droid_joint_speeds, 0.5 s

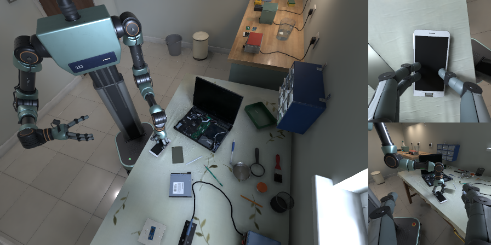R joints -7 35 113 108 -83 11, 368 -144 1084, -4 96 -28, 100 6 5, 126, tips 0 -75 146, 12 74 147, -12 74 147. L joints 1 -4 87 4 -82 28, 438 175 779, 8 -15 -99, -88 -48 0, 35, tips 0 27 146, 12 -25 147, -12 -25 146. Torso joints 825. Camera 1062 112 1804, -56 21 -80, 42 91 -5

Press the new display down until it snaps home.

[-0.01, 0.01, 0.00, 0.01, 0.01, 0.00, 0.00, 0.000, 0.000, 0.000, 0.000, 0.000, 0.000, 0.000, 0.000, 0.000, -0.01, 0.00, 0.13, 0.00, -0.11, 0.01, 0.48, 0.000, 0.030, 0.000, 0.000, -0.032, 0.000, 0.000, -0.035, -0.002, 0.000]
